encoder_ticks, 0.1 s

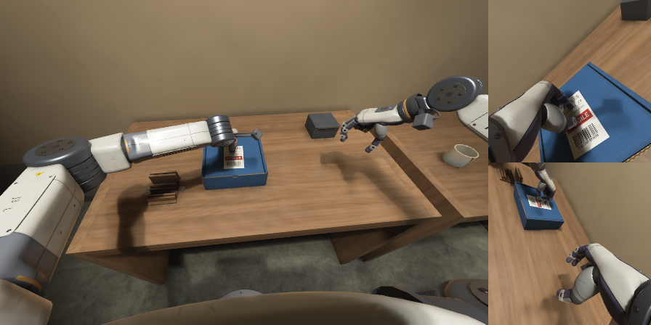R joints 40 81 -32 104 100 -66 -23, 498 -400 994, 0 0 -100, 77 64 0, 60, tips 15 9 124, 24 84 125, 6 84 125, -10 40 66, -21 39 59. L joints 78 19 -91 91 42 -70 72, 610 -15 878, 3 -2 -100, -99 15 -3, 6, tips 15 -32 124, 15 -62 125, 6 -44 74, -10 -40 66, -21 -39 60. Torso joints 669. Base. Camera 126 -8 1377, 65 -7 -76, -10 -99 0
2506,2974,1686,3229,3180,1302,1783,60,15,9,124,24,84,125,6,84,125,-10,40,66,-21,39,59,2931,2266,1014,3085,2525,1256,2872,6,15,-32,124,15,-62,125,6,-44,74,-10,-40,66,-21,-39,60,669,0,0,2048

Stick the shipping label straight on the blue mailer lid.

2506,2974,1686,3229,3180,1302,1783,60,15,9,124,23,84,125,6,84,125,-10,40,66,-21,39,58,2929,2265,1013,3084,2523,1258,2873,52,17,4,122,15,-96,123,6,-44,75,-10,-40,67,-21,-40,59,669,0,0,2048
